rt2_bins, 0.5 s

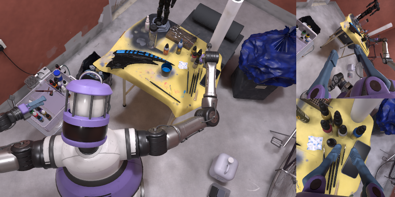R 570 -658 877, 43 -19 -88, -43 -90 -2, 25. L 384 282 903, 61 -72 -34, -6 -46 88, 45. Camera -223 -129 2102, 43 -11 -90, -12 -99 7

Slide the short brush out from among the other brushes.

0 134 123 115 129 138 131 191 128 128 128 128 128 128 140
